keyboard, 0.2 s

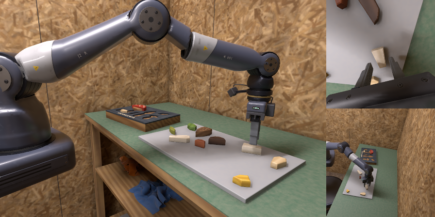R 284 226 598, 0 100 0, 50 0 87, 43. Camera 286, 0 22 98, 100 0 0

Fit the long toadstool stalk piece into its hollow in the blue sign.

> f14
